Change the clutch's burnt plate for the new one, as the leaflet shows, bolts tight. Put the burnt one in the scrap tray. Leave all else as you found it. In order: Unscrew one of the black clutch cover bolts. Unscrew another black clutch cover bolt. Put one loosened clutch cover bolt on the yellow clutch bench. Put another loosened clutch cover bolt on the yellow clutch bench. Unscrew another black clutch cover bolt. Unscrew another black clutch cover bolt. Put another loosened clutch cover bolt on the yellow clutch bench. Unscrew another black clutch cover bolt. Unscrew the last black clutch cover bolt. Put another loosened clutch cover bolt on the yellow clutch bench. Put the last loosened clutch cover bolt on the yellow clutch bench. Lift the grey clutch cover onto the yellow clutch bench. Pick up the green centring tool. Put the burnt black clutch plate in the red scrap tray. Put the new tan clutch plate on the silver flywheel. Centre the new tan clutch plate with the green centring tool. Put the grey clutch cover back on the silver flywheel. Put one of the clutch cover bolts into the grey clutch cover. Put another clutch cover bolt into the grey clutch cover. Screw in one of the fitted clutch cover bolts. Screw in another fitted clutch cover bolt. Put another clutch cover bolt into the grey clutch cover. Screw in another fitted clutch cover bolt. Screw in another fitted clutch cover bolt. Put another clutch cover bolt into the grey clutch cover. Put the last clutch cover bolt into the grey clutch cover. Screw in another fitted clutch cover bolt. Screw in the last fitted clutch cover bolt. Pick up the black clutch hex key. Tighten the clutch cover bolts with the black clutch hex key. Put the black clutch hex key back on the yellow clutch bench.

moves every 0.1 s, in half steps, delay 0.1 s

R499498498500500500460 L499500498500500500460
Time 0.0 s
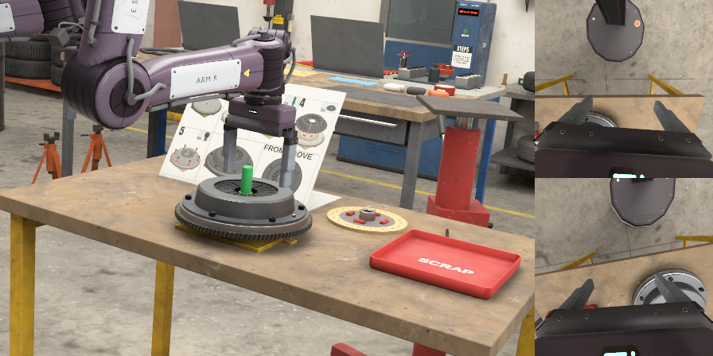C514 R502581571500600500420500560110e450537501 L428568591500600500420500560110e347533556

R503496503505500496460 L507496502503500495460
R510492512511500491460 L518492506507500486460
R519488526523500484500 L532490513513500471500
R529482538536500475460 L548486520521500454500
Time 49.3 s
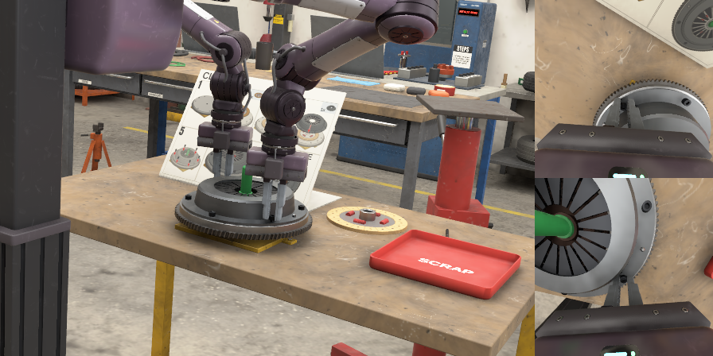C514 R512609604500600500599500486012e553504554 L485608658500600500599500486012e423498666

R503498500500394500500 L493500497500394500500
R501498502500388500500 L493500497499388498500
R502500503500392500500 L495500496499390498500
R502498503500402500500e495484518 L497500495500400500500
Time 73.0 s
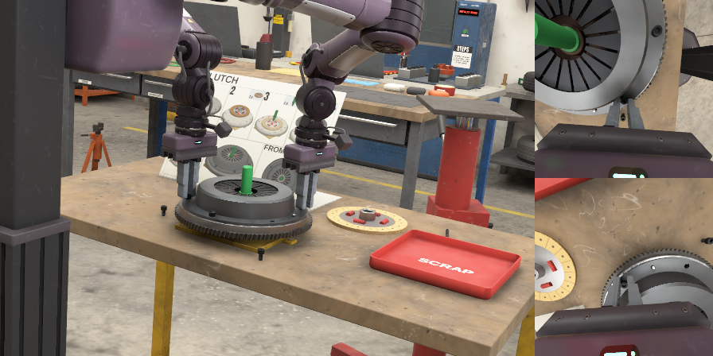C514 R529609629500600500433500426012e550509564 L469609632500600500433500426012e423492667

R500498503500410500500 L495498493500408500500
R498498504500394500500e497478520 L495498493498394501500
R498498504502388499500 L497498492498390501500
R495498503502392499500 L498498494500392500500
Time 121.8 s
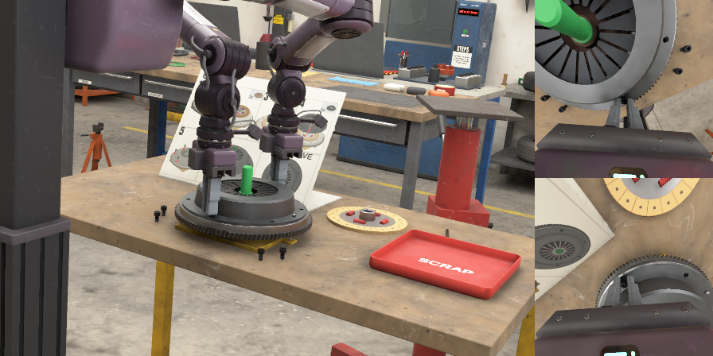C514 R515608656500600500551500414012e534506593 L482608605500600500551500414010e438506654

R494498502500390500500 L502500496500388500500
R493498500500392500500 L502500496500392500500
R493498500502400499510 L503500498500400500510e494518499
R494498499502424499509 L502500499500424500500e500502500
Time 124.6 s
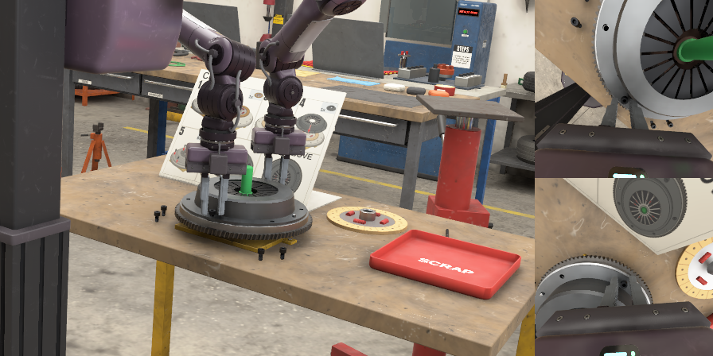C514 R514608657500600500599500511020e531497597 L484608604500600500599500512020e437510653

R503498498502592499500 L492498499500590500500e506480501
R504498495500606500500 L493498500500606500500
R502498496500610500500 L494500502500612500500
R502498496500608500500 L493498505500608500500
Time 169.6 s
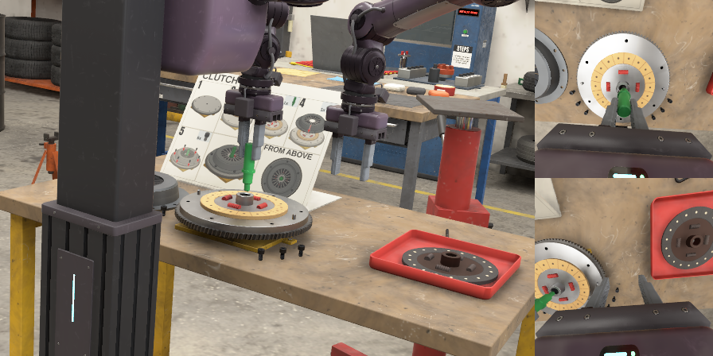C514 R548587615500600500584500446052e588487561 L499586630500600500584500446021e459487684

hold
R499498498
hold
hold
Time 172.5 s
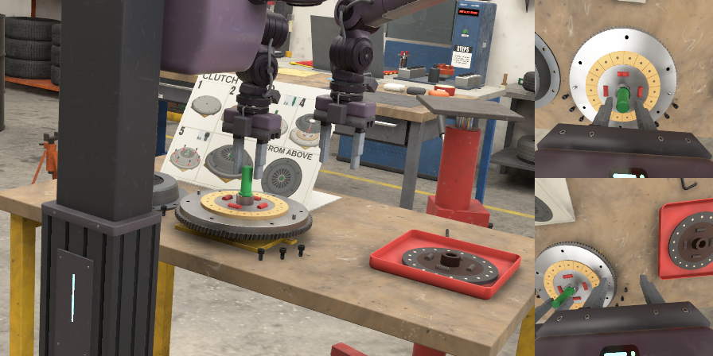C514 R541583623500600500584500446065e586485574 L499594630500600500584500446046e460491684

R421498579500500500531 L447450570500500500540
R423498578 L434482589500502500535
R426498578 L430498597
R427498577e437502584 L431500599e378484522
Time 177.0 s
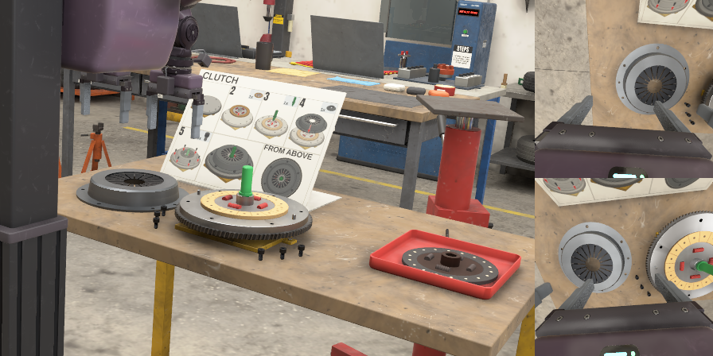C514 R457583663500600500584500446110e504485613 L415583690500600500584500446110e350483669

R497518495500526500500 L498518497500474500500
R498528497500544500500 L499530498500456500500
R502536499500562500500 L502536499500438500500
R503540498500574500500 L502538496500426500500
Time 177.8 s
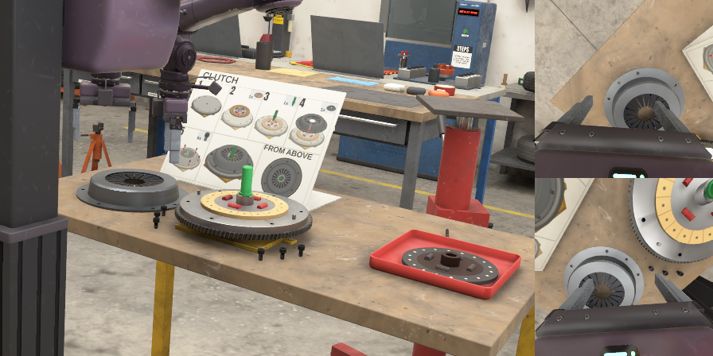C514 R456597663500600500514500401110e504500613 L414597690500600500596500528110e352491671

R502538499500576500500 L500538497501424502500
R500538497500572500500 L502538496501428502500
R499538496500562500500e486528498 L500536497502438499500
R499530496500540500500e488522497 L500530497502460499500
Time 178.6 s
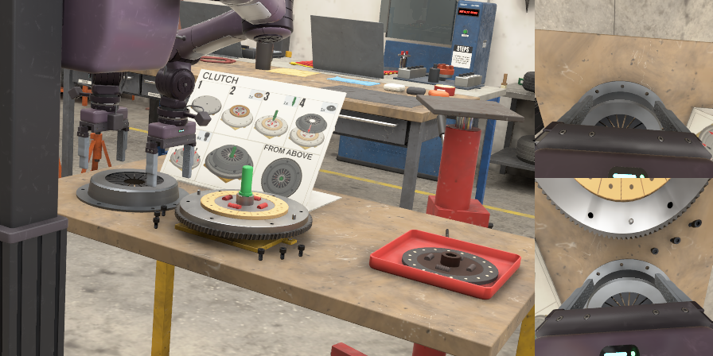C514 R456610663500600500446500416110e501513611 L414610690500600500554500584110e355499672

hold
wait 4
R500508497 L498506497500498500500
R500518497503498500500 L498516494
R500530497 L498530494500498500500
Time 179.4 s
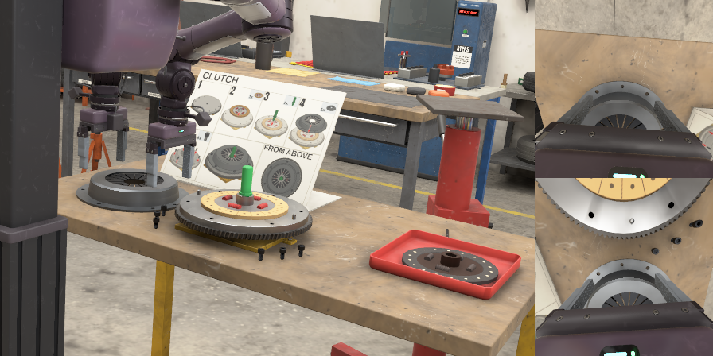C514 R456611663500600500446500416110e501513611 L414611690500600500554500584110e355499672

R503540498500498500500 L500538497
R500534497 L500534497
R500522497 L502522496
R494510499 L505510494
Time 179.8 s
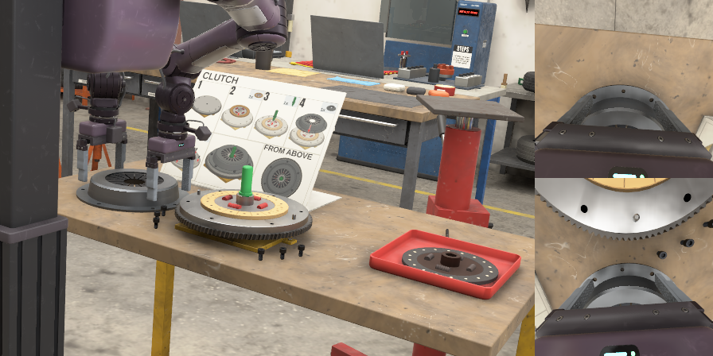C514 R457619663500600500447500415110e498518611 L414619689500600500553500585110e358503673

R490502503 L510500490
R485498506502500503500 L516498488499500498500
R484498509505500507500 L520498486497500495500
R477498512506500508500 L524498483494500492500
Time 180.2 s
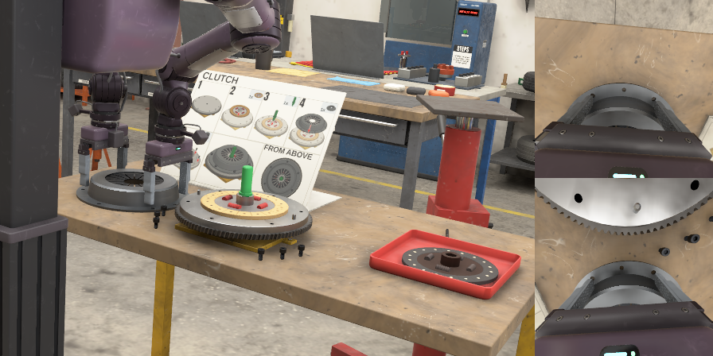C514 R455620664500600500447500415110e497518611 L415620688500600500553500585110e359504673

R467496516507500510500 L533498477495500489500
R466496517 L534498476
hold
hold
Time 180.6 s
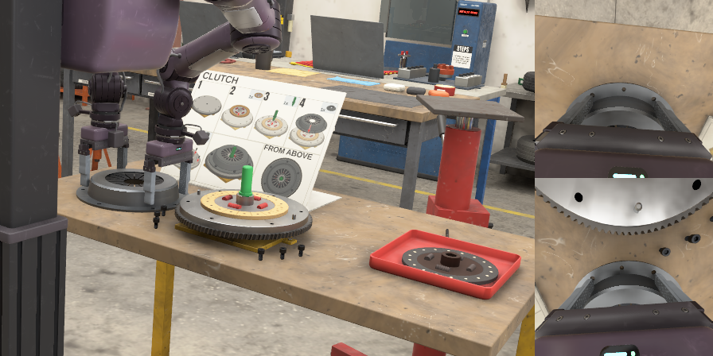C514 R455620664499600500448500415110e496518611 L415620688501600500552500585110e359504673

R466486517 L535488477
R466476517 L535476477
R464458516 L535458477
R465436513 L536438474
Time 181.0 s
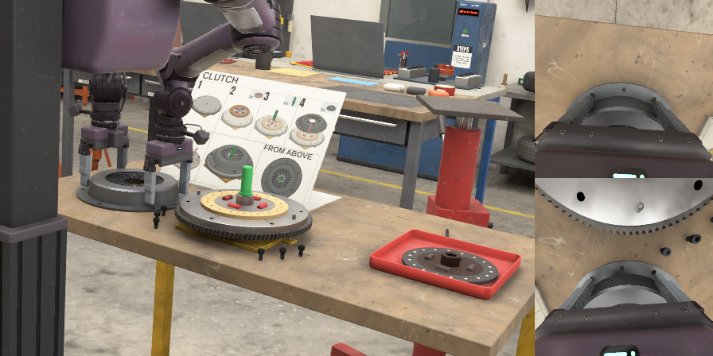C514 R455620664500600500448500414110e497518611 L415620689500600500552500586110e358504673

R467414509 L537416473e486468498
R470398506 L542400473495504489500e486462498
R486396498 L558396464e496466501
R505402487508504511500e556444492 L577404453e515472507
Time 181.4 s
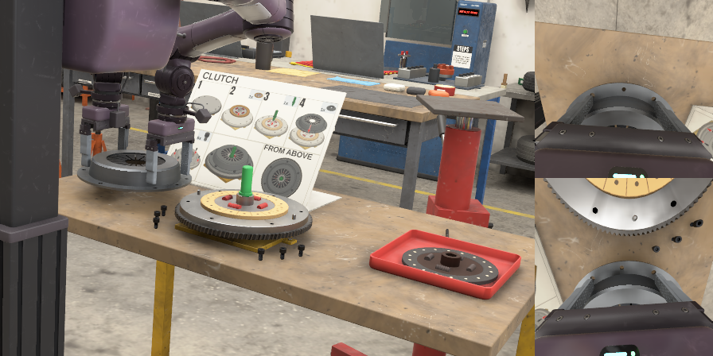C514 R456606664500600500449500414110e503512611 L416606688500600500551500586110e354498672

R524416475e564428486 L596418441
R536428467e567428477 L606430432493504487500
R538434463507504510500e564430466 L608436428
R538438463e566446458 L608438428
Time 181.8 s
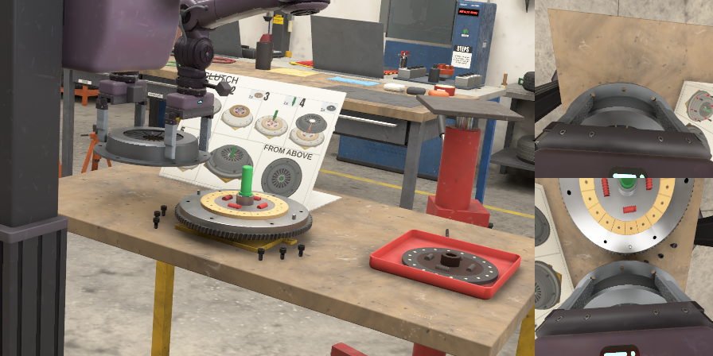C514 R470590654499600500448500415110e522494604 L430590678500600499552501585110e364492675

R539442462e564450449 L610444427495504486500
R543452460e560450443 L613452424e582480515
R545464460e558466437 L615464423e595476509
R548474461508502511500e558484429 L616472422e597474502
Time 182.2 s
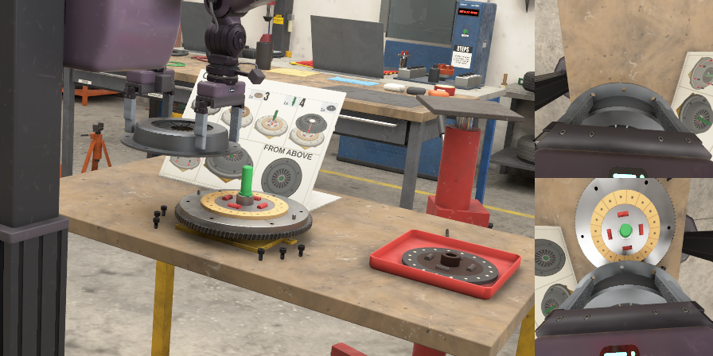C514 R484583643500600500447500415110e533485594 L444583667499600499553501585110e376489678

R550478460 L619478422495502486500e600474495
R551480461 L619480422e598486489
R548482461 L618482421
R547488462 L613486421
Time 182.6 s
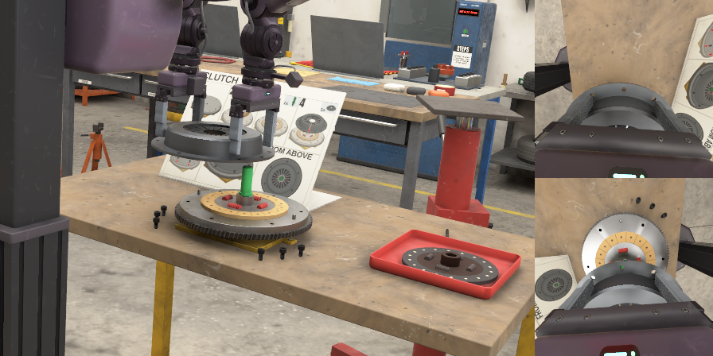C514 R502582629499600500446500416110e545483577 L463581655499600499554502584110e399484677

R535510470 L602510430
R520536483507500510500 L586534441
R494550502 L561550459
R476550517 L541550475
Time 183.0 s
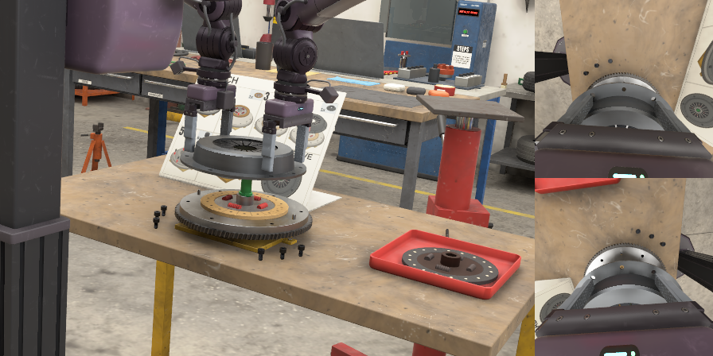C514 R518590617499600500445500416110e552488561 L479589643498600499554501584110e418492671

R465536523 L530536481
R463516521 L529516479
R465504520 L531502475
R467498519 L533496474495500486500
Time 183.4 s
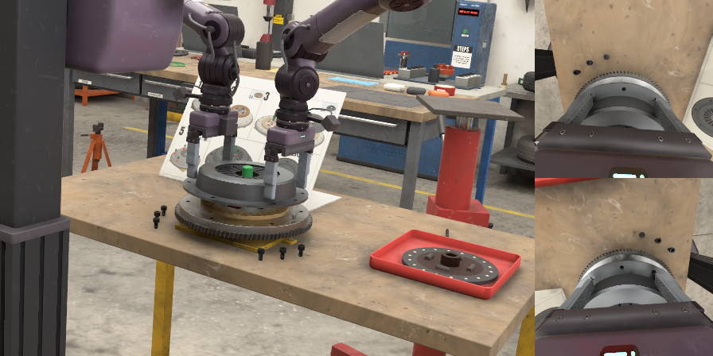C514 R518599618500600500445500416110e552492563 L479599643499600499554501584110e419497670

R468492518 L534490476
hold
hold
R465482523
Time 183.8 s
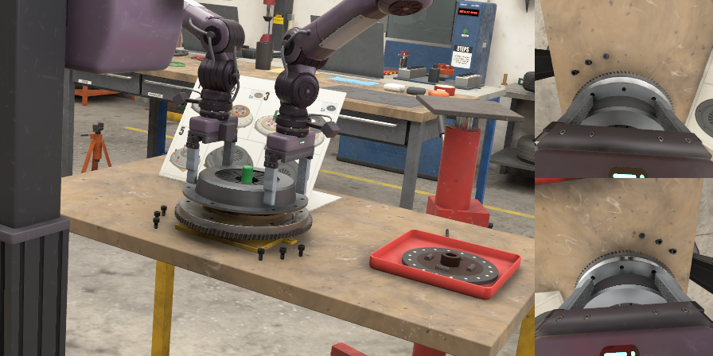C514 R518602617499600500445500416110e551493563 L479601643499600499555501584110e419498670

hold
R466482522
hold
R466486522 L534486478
R467490523509498509500 L532490480497498485500
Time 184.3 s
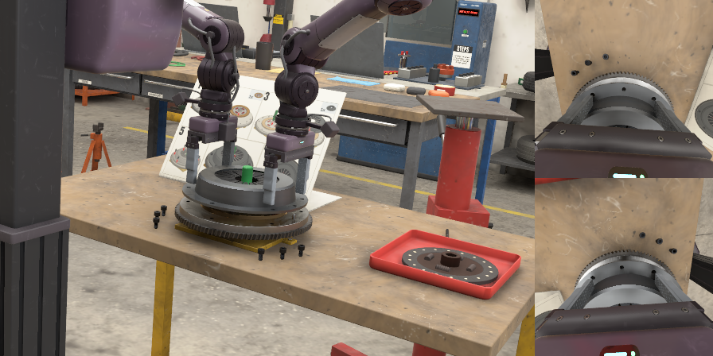C514 R518602617499600500445500416110e551493563 L479601643499600499555501584110e419498670

R466494524 L532494480
R466496524509498509500 L532496480
R466498522 L531498478
R466500522 L531498478
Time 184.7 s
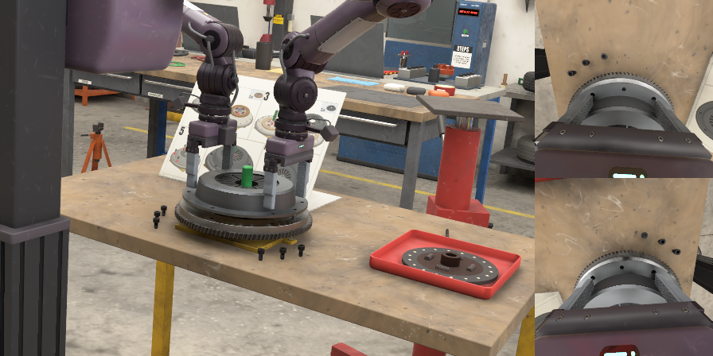C514 R518604618500600501446501416110e551495564 L479604643500600500554500584110e419500670

R466500522 L533498477
R466500522 L533498477495500486500
R466498522 L531496478
R465500523 L531498478
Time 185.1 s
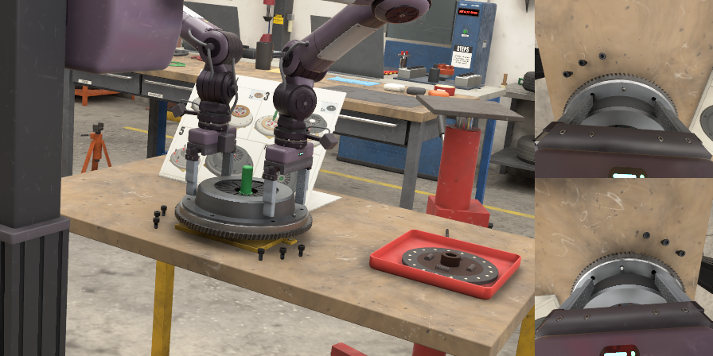C514 R518608618501600501446501416110e551496565 L479607643500600500554500584110e420502669

L531500478
hold
hold
R474502516506498508500 L523500484497500490500
R484502509503498505500 L512500489498500494500
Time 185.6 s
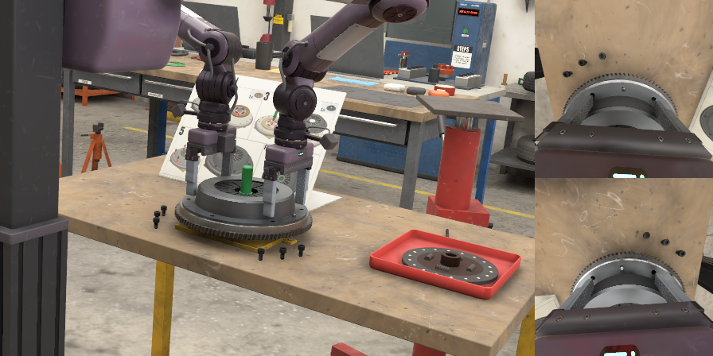C514 R518608618500600501446501416110e551497565 L479607643500600500554500584110e420502669

R495502503502498503500 L502500496500500497500
R503500498498498501500 L494498502500500500500
R507496495 L488494504
R505486494 L486488505
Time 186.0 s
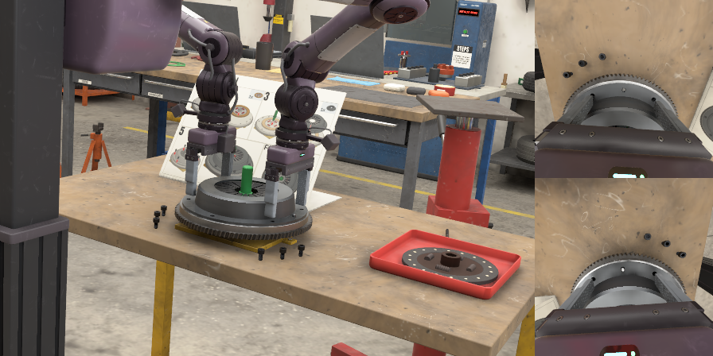C514 R519608618500600500447500415110e551497565 L479607644499600500554501584110e420502669

R501470494 L491484501
R498456494502498499460 L496484498
R492450481500482500460 L497478500
R487450468500462500460e505466477 L496470501
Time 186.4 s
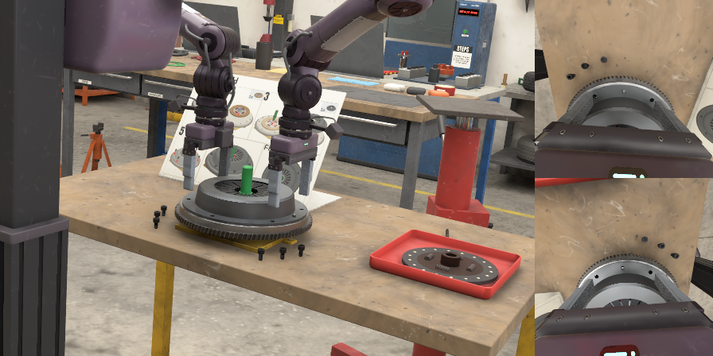C514 R519600616500600500452500412110e552493560 L478604644500600500554500584110e418500670

R485466459500444500500 L490462500500498500500
R482486454500434500460 L482460498500496500460
R480496455499428498460 L466466497500494500460
R483498458499426498460e504512478 L450478496500490500460
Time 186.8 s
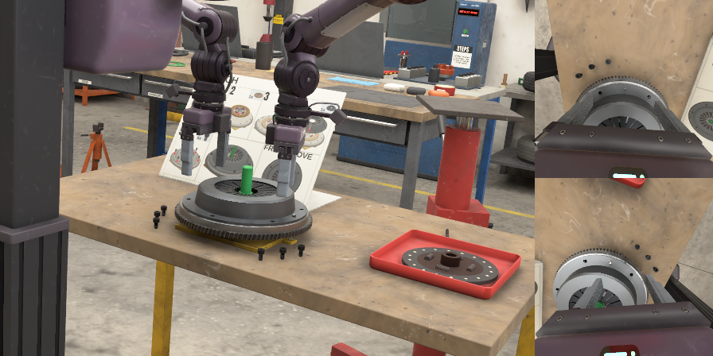C514 R516595606500600501499501400070e553489554 L474596644500600500552500586110e413496673

R484498460500426500460e505510472 L444490498500486500500e459490515
R484498460500424500460 L444498498500484500460
R483500463500424500460e504510478 L445502495500484500460
R484502460499424498473e502518472 L447510494500484500460
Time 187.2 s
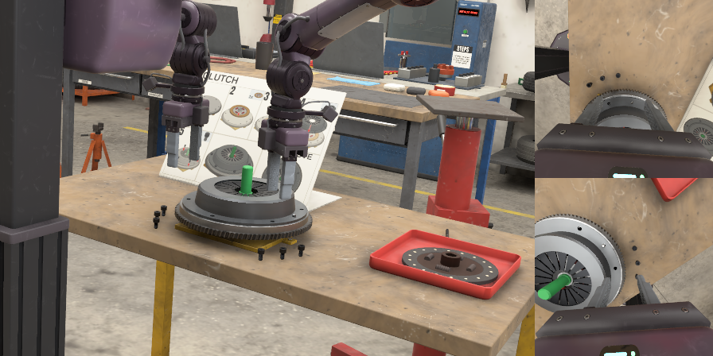C514 R513595599500600501548501412040e554490549 L463595644500600500543500590070e406494675

R485500462500424497500e502506479 L456522497500486500460
R483500463500424500500e501508474 L466536497498486501460
R484508464500424500500e502518472 L480544500500486500460
R487520465500426500500e501518477 L493550500500488500500
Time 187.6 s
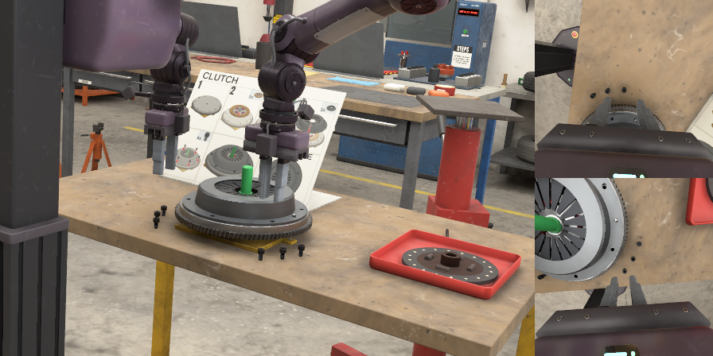C514 R509596589500600500592500460020e554494541 L455602643500600500531500595031e398499677

R491532474500426500500e500524486 L499546498
R494542485500428500500e499528496 L499538498
R495554493500442500500e499526513 L497528500
R496560498502460499500e497528520 L497522500
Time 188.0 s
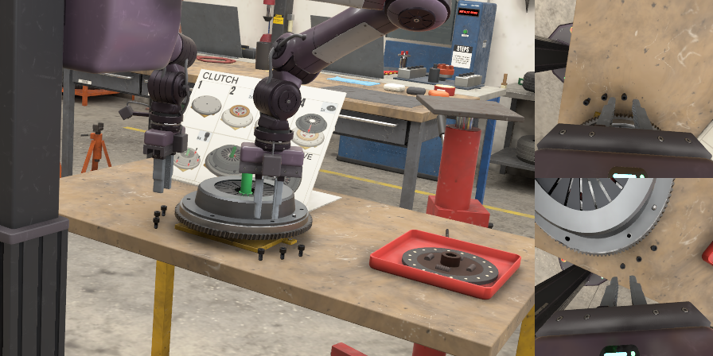C514 R508604586500600500600500507020e554498539 L455611643500600500528500596030e399504676

R497550500502478499500e496532508 L498514501
R497534500e496524505 L497508500
R497516500500500500500e499512506
R499504498
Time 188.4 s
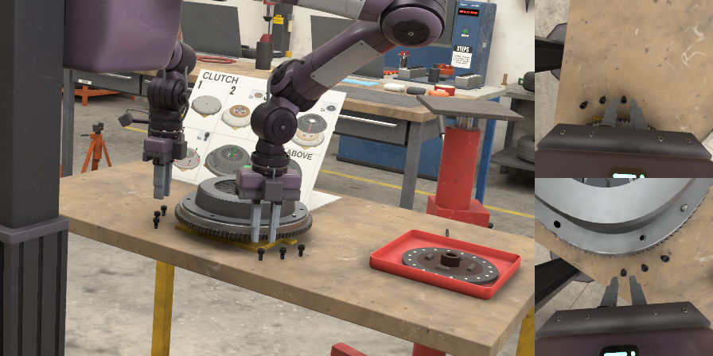C514 R508614586500600500598500521020e554504542 L455614643500600500528500596020e400506676

hold
L499500498
R497498500
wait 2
L497498500
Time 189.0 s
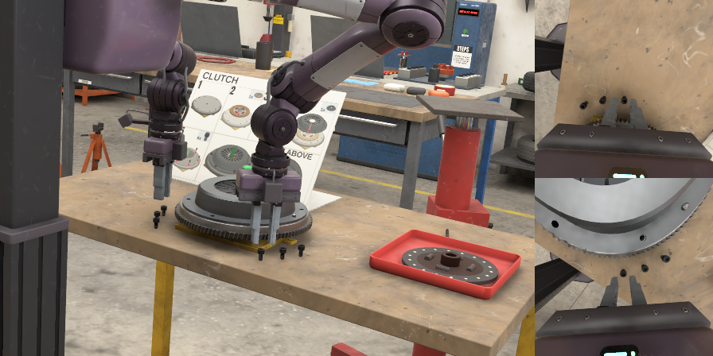C514 R508614586500600500598500520020e554504542 L455614643500600500528500596020e400506676

hold
R496498501 L496498501
R494498502
L496500501
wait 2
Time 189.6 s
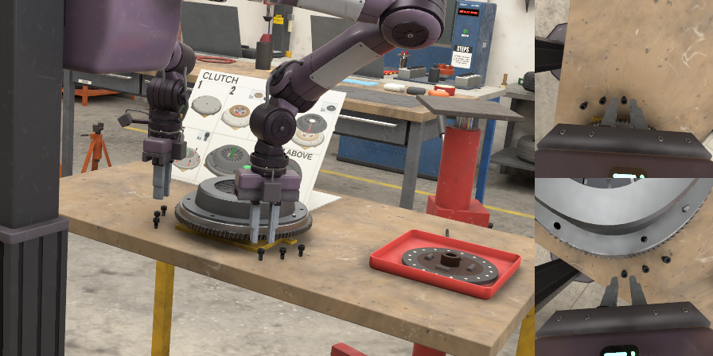C514 R508614586500600500598500520020e554504542 L454614643500600500528500596020e399506676

R499508498 L499510498
R500520497 L500520500
R500524497 L500524500
R500520500 L500522500
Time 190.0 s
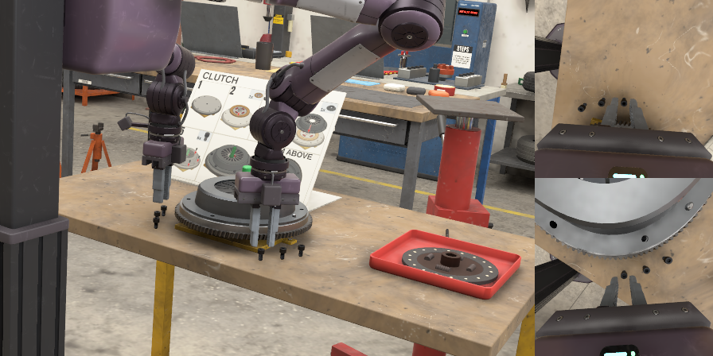C514 R508617586500600500598500520020e553505543 L455616643500600500528500596020e400507675

R498510501500498500500 L499514498
L499504498502500499500
hold
R499498498500500500480 L497498500500500500480
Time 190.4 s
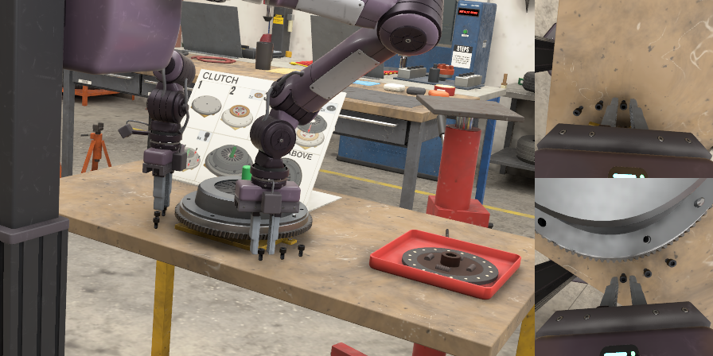C514 R508620586500600500598500521020e553507544 L455620643500600500528500596020e401510675

hold
hold
hold
hold
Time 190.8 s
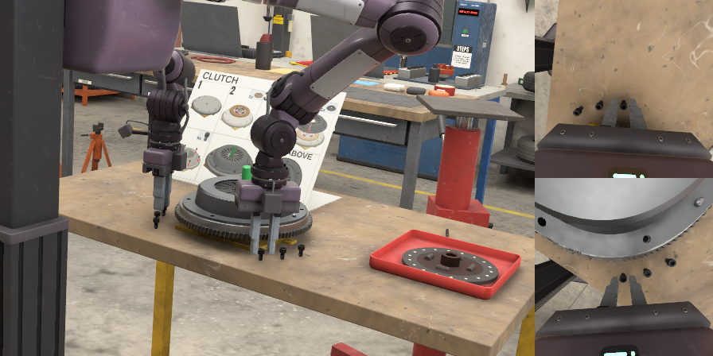C514 R508620586500600500598500521020e553507543 L455619643500600500528500596012e401509675

hold
hold
hold
R497480500 L497484500
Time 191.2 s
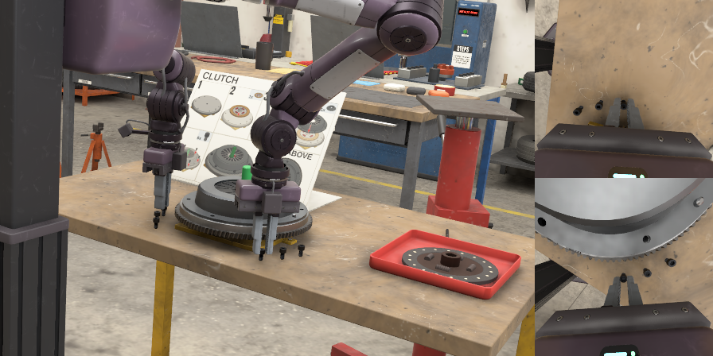C514 R508620586500600500598500521012e553507543 L455619643500600500528500596011e401509675

R497458500 L497462500
R497430500500494500500 L498430497
R496410498500482500500 L499408498500502500500e493448507
R498410501499464498500 L508400504501506502500e500438507
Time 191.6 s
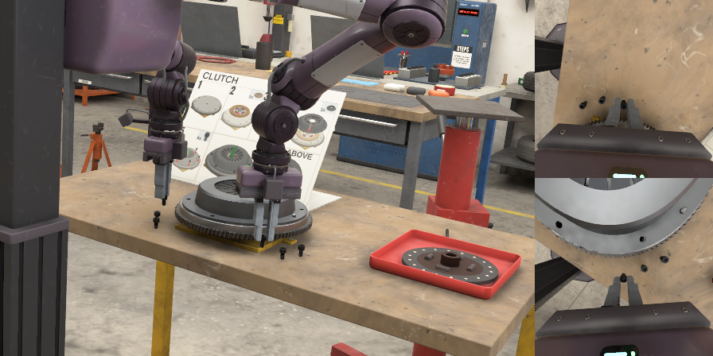C514 R508608586499600501597500525012e554500538 L455608643500600500528500596012e398502677

R501422509499448498500 L525406511501510502500e510446503
R508444529499438498500 L559440527500514500500e535464494
R513466550500436500500 L586476542498514501500e562482487
R518486566500436500500 L598498548498514501500
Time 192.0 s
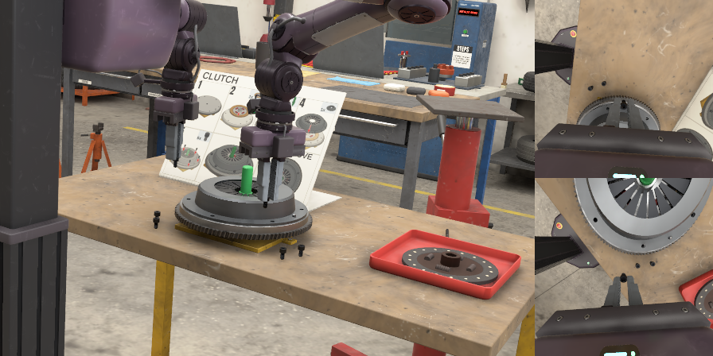C514 R509593590500600501579500562012e554494541 L464592648500600500537500593012e406493675

R519504568500440500500 L595508547502512499500
R510534552500454500500 L568536533502510499500
R503556532502468499500e494516546 L534560517500506497500
R500550514502484499500 L509554506
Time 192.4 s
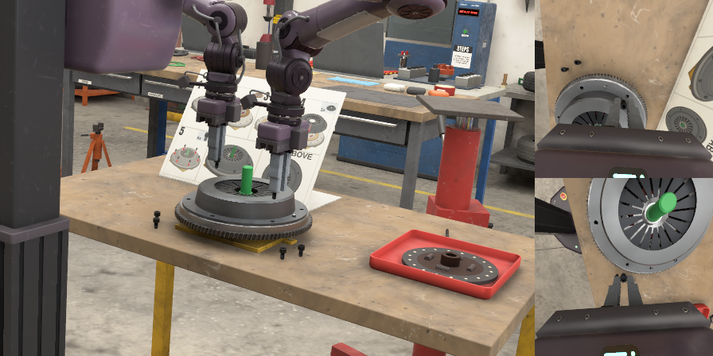C514 R513596602499600500551501586012e554495550 L482595656499600500544501590012e417495671

R497534502 L498534501
R496516498 L496514498
L496504498
hold
